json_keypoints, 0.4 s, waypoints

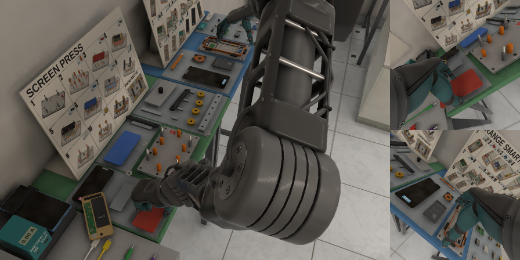R 158 -340 91, 0 0 -100, 100 0 0, 96, tips 15 -12 123, 21 106 124, 4 106 125, -13 107 122. L 265 356 28, 1 -1 -100, -98 21 -1, 35, tips 15 -12 125, 15 -81 125, 7 -44 66, -10 -40 59. Base. Camera 83 781 801, 13 -67 -73, -98 -21 2
{"right": {"points": [158.0, -340.1, 211.1, 99.6, -339.9, 91.2, 215.6, -340.0, 90.9], "thumb": [15.0, -12.1, 123.1], "index": [21.1, 105.7, 124.2], "middle": [4.0, 106.4, 125.3], "ring": [-12.5, 106.7, 121.6]}, "left": {"points": [263.9, 356.2, 147.9, 237.7, 361.3, 27.7, 291.6, 349.8, 28.1], "thumb": [15.2, -12.2, 124.5], "index": [14.8, -81.1, 125.4], "middle": [6.5, -43.6, 66.4], "ring": [-9.6, -40.4, 59.0]}, "base": [0.0, 0.0, 0.000]}

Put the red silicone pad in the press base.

{"right": {"points": [158.2, -339.5, 211.0, 99.9, -339.2, 91.2, 215.9, -339.3, 90.8], "thumb": [14.9, -12.0, 123.1], "index": [21.1, 105.6, 124.3], "ring": [-12.6, 106.7, 121.6]}, "left": {"points": [267.1, 304.2, 196.3, 247.7, 308.6, 76.2, 287.5, 300.5, 76.4], "thumb": [15.2, -23.1, 123.5], "index": [15.8, -70.1, 124.4], "middle": [6.5, -44.3, 64.3], "ring": [-10.6, -42.4, 58.0]}, "base": [0.0, -0.2, 0.000]}
